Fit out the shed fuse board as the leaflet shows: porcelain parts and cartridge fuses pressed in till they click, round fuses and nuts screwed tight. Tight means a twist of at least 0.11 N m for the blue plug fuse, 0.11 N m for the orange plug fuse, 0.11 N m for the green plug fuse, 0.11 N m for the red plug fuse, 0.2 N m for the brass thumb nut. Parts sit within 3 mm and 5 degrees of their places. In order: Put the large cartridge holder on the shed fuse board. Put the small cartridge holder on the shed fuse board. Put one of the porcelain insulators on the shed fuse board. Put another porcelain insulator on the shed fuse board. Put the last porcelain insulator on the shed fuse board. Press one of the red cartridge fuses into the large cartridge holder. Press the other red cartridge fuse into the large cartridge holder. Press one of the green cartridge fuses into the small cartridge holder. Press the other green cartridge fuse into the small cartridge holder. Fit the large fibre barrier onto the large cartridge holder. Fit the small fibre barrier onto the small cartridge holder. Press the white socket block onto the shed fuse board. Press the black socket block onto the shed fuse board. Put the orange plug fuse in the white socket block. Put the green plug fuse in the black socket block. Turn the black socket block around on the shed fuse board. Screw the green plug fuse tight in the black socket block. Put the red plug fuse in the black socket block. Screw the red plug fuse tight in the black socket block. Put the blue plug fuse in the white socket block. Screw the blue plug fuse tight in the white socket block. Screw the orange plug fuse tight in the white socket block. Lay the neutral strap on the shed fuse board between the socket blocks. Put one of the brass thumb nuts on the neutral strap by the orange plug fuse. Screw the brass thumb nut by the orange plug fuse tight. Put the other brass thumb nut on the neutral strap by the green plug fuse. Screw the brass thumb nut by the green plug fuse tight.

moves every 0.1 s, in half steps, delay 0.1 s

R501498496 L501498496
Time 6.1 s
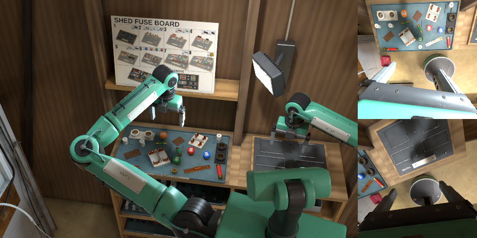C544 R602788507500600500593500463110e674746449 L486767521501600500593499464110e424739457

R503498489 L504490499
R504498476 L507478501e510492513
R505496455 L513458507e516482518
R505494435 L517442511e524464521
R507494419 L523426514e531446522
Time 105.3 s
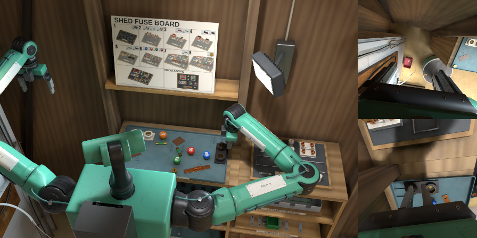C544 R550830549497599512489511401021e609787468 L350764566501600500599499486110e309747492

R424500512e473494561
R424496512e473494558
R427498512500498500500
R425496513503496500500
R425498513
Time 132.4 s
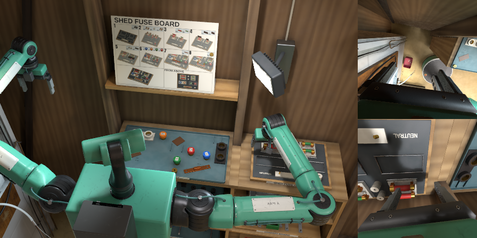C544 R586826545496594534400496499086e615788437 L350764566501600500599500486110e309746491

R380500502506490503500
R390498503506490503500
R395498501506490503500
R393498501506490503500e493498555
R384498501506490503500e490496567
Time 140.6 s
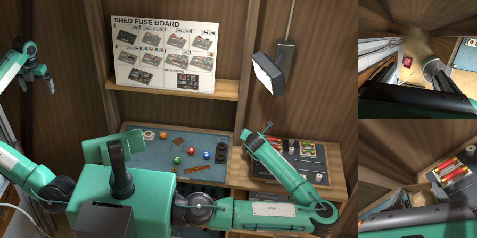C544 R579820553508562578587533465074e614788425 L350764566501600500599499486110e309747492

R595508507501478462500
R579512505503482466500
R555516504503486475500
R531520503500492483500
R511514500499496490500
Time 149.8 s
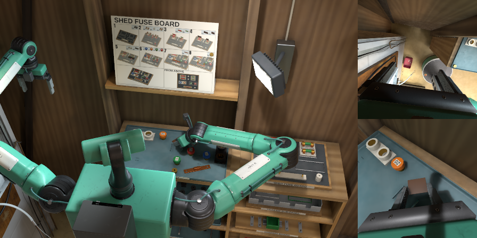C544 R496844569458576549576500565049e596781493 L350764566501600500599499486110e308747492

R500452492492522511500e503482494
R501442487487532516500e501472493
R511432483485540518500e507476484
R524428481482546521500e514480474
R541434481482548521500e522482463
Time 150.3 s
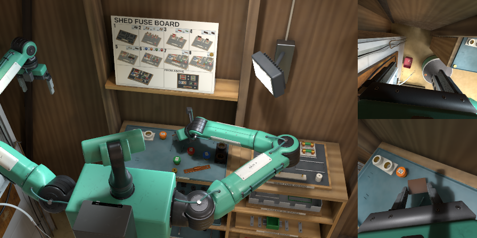C544 R496832566461577551588515545049e597777490 L350764566501600500599499486110e308747491

R555448478482548521500e525488455
R568462477483550523500e532496442
R576476477485550524500
R582488477485548524500
R585496477486548526500
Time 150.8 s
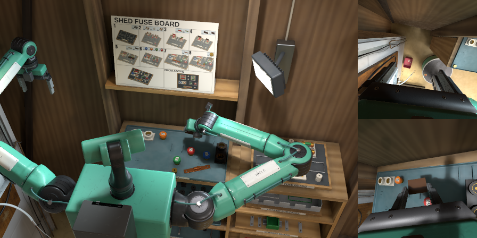C544 R511820561468578554593538499049e604775477 L350764566501600500599499486110e309747492

R583498475486550526500
R583500475487550524500
R585500477489548523500
R586498478490548524500
R589498478490550527500e514514426
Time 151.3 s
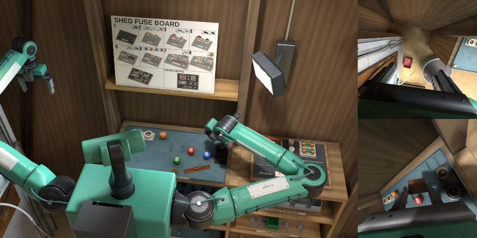C544 R533819555475578557572555456049e612780457 L350764566501600500599499486110e309747492

R588500480490550527500e511508429
R585498483493548527500e507512436
R581498484496546524500
R578500487496542524500
R578500490496542524500
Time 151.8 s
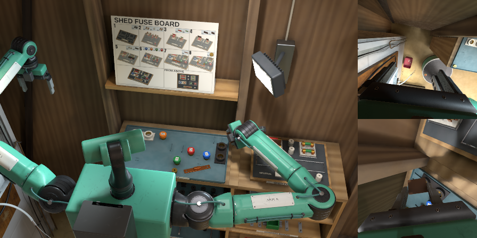C544 R556819551482577561531563429049e614784438 L350764566501600500599499486110e308746492

R581498492496544524500
R583498492497546525500
R588498494500548528500
R590498494500548528500
R592498495502548530500
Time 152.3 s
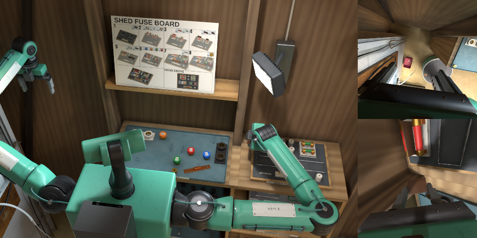C544 R577819549489576565485563424049e614787426 L350764566501600500599499486110e309747492

R589498498502548530500
R589500498503548531500
R588498497503548531500
R588498497506546531500
R586498498507546532500e496508487
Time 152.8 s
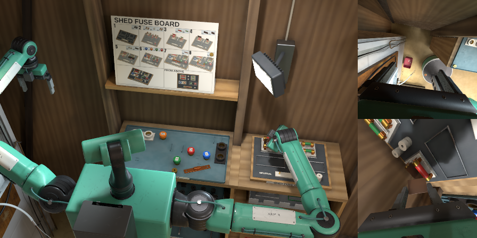C544 R601820549497573568438552442049e613789419 L350764566501600500599499486110e309746492

R586498498507546532500e497508489
R585498497507546532500e499506493
R583498498509544534500e499500496
R582502497510544532500e499500501
R578504498510542532500e499500504
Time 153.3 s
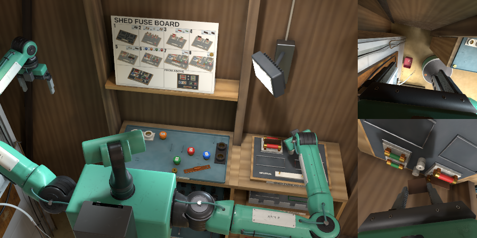C544 R624820549504569573408530476049e613790416 L350764566501600500599499486110e309747492

R571508497510540530500e500500506
R558514498509534528500e500500506
R541516498509528523500
R525518500507520516500
R513518499504514510500
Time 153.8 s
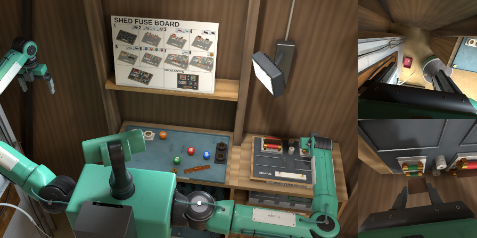C544 R641823549510565576401504510049e613790416 L350764566501600500599500486110e309747492

R503512500501506507500
R499502499500502503500
hold
hold
hold
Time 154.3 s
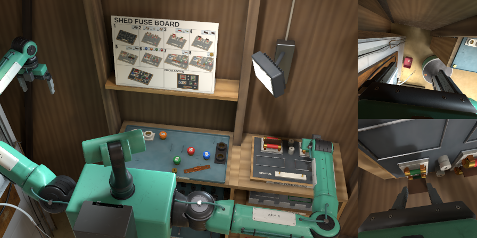C544 R643826549512564576401499516049e613790416 L350764566501600500599500486110e309747492

R499498499
R497498500
R496498499
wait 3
R499502499501500499500
R497508497504500499500
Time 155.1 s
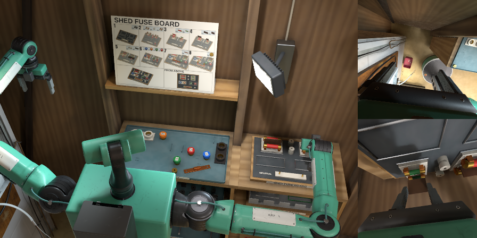C544 R642826549512564576401499516049e613790416 L350764566501600500599500486110e309747492

R499512496
R500510497
R500508497
R499510499
R499512499
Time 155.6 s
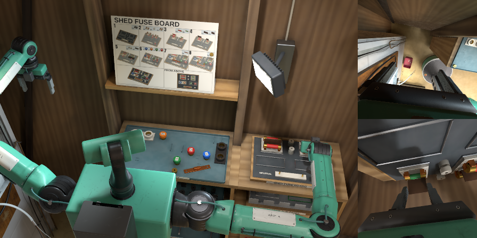C544 R642829549512563577401499516049e613790416 L350764566501600500599500486110e309747492

R499514499
hold
hold
R499500499
hold
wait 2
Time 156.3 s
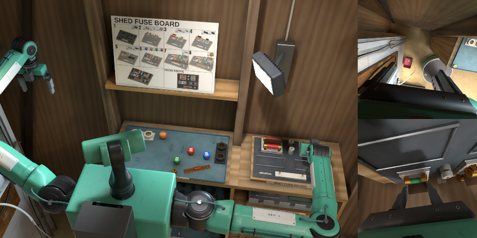C544 R642831549512562577401499516049e613790416 L350764566501600500599499486110e309747492

R499498499499500501510
R499498499499500501509
R500496500500500500500
R499496499
hold
hold
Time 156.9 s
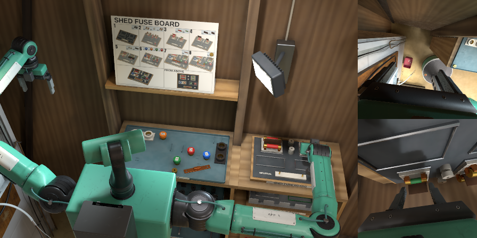C544 R642831549512563577401499516058e613790416 L350764566501600500599500486110e309747492

R499496496
R497486486
R489476475499498499500
R459472479494490489500
R422476493487480479495
R393486503480474472500
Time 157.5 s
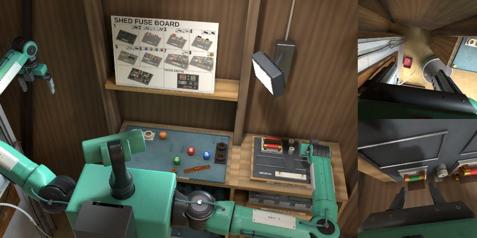C544 R639828545512564576401502514058e612790412 L350764566501600500599500486110e309747492

R377492508479470470500
R373496509479466470500
R370500509479464470500
R371500511479464470500
R370500512479464473500
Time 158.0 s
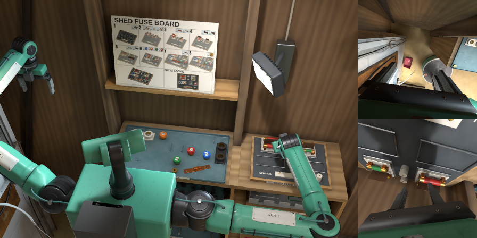C544 R608826547511574567406529484053e613789418 L350764566501600500599500486110e309747492

R371500511480464475500
R374500511480462477500e505480586 Le501498501
R377500511480462477500
R384498512481464479500
R398504509483470483500
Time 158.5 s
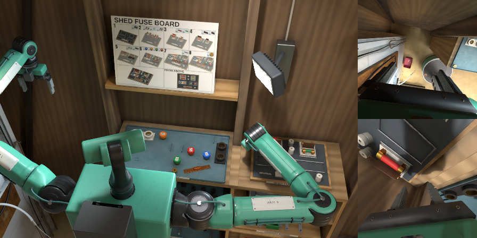C544 R575826550509583556426543448053e614785438 L350764566500600500599500486110e309746492

R415502509487474487500
R422500508489476489500
R418500509489474489500e481472579
R401500512487468487500
R387500515484464485500
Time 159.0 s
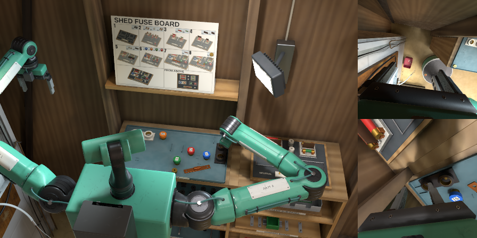C544 R551828553508588547448544427053e611780460 L350764566501600500599500486110e309747492

R378504515482460485500
R376504518483458486500
R374504516484458487500e426474618
R374502516484460487500e417472612
R374502516487458487500e410478605
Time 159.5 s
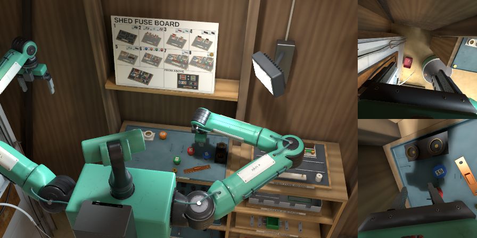C544 R520829558506593535483536408053e596773490 L350764566501600500599500486110e309746491

R374504516489456489500e404486597
R374504516489458489500e400488590
R377504516490458490500e394492581
R380504516491460492500
R386504516496460493500
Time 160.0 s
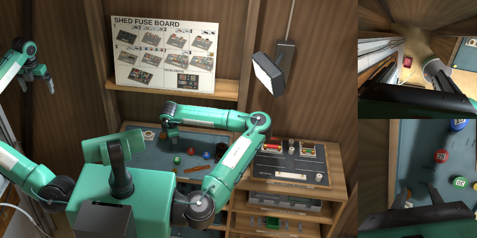C544 R486830562505596526523525406053e570768515 L350764566501600500599499486110e309747491

R388504516499462493500
R391504519499462493500
R393504520500462492500
R398508523500462492500
R412516526499466493500
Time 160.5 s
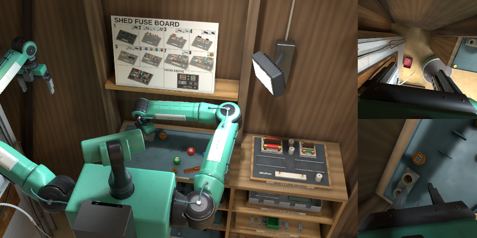C544 R456832567504597524556518419053e544769528 L350764566501600500599499486110e309747491

R432522526496472496500
R458522523493478499500
R479518519492484500500
R493510510494492500500
hold
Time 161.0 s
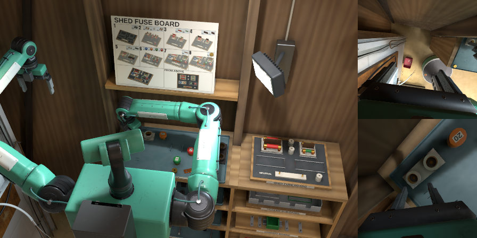C544 R440837574502598520574511434053e527773533 L350764566501600500599499486110e309746491

hold
hold
hold
hold
R504498499
R506498497
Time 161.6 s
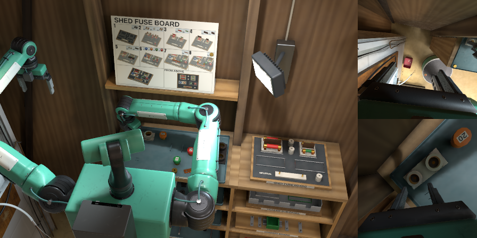C544 R440837574502598519575511435053e526774533 L350764566501600500599499486110e309746491

hold
hold
hold
R504498507503498500500
R507502516
R509510520490496501500
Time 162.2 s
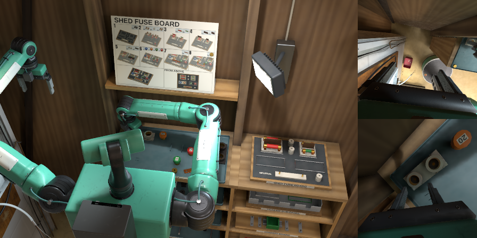C544 R441837575502598520576512435053e527774533 L350764566501600500599499486110e309746491

R509516520476496502500
R509514514472498503500
R507510507476500504500
R506510503486500503500
R503514500
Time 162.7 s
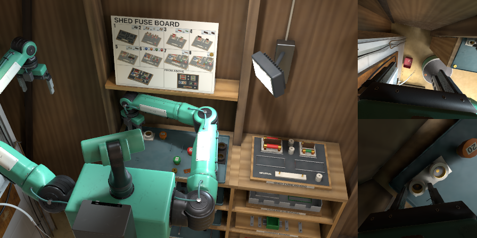C544 R442841580499600501576501436053e525780534 L350764566501600500599499486110e309746491

R501510499
R501504499500500500500
hold
hold
R501498496500500500460
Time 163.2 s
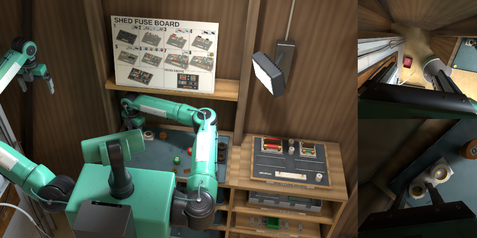C544 R442843580500600500577500436053e524782534 L350764566501600500599499486110e309746491

R501498496500500500460
R501498499500500500460
R501498499501500501490
R501498499501500501490
R501498499500500500490
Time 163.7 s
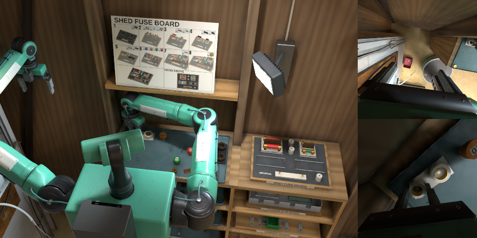C544 R442843580499600500577501436041e524782534 L350764566501600500599499486110e309746491

hold
hold
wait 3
R501490487507500499500
R500482475513500496500
R503472460518500496500
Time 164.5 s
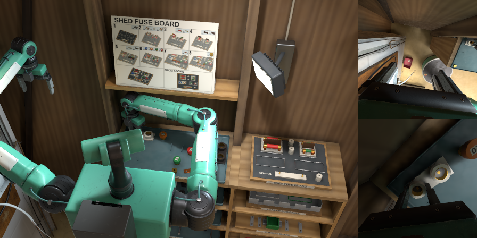C544 R442843579500600501577501436041e525781534 L350764566501600500599499486110e309746491

R512466450518500496500e528458491
R531460449511500497500
R551458454504500499500
R565466460499500501500
R572476464496500501500
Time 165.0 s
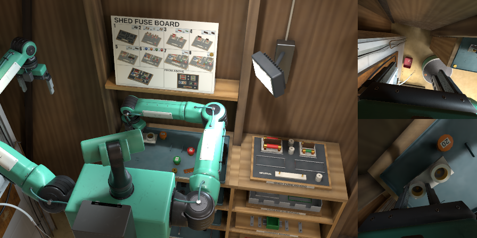C544 R448835568503599514577507436041e535771531 L350764566501600500599499486110e309746491

R572484470493500501500
R571488471493500501500
R572492473494500500500
R573494474494500500500
R575494476494500500500
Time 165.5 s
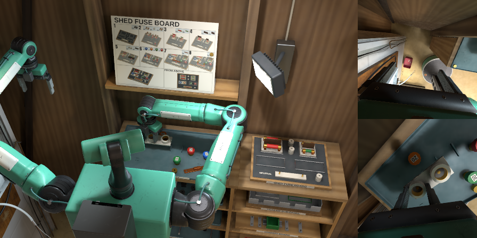C544 R466831560501600510577506436041e554770525 L350764566501600500599499486110e309747491

R573492477
R575492478497500500500e562498463
R575492478497500500500e562498460
R575492478496500501500e558500459
R573490480
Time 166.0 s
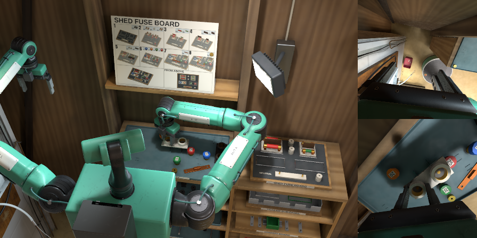C544 R485830555500600507577504436041e571770515 L350764566501600500599499486110e308746491

R575490481497500500500
R573490483
R575492481497500500500
R573492483497500500500
R573492483
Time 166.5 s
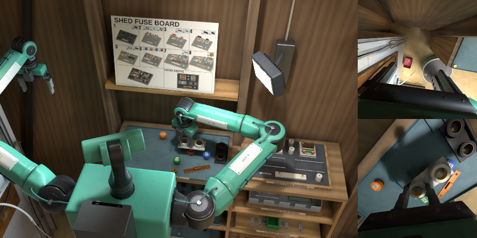C544 R504828551499600504577503436041e586772502 L350764566501600500599499486110e308747491

R576492483499500499500
R576492483497500500500e539500446
R576492483497500500500
R576492483
R575492484499500499500
